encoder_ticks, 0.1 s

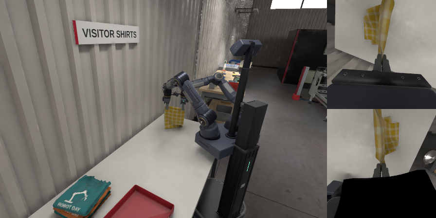R joints -26 60 38 73 -51 80 24, 439 138 253, 8 -7 -99, 75 -65 10, 3. L joints 10 33 11 85 -25 60 -120, 538 252 240, 8 -8 -99, -75 65 -11, 3. Torso joints 589. Base. Camera -775 1093 889, 79 -48 -39, -51 -86 4
1752,2732,2475,2884,1468,2957,2320,3,2161,2423,2174,3019,1761,2726,684,3,589,0,0,2048

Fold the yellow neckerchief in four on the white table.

1737,2746,2469,2899,1465,2936,2347,6,2182,2413,2170,3058,1758,2692,674,2,589,0,0,2048
